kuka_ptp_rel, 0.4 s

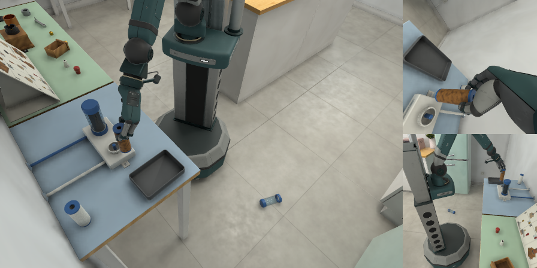R joints -1 21 114 -1 -44, 638 -2 974, 29 -42 -86, 82 57 0, 30, tips 15 23 124, 21 68 125, 4 68 125. Torso joints 599. Base. Camera 1016 343 1566, -60 -15 -78, -32 95 6

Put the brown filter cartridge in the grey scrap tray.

PTP_REL {A1 -7.72, A2 3.13, A3 -4.09, A4 0.84, A5 0.03}
GRIP(14.8)
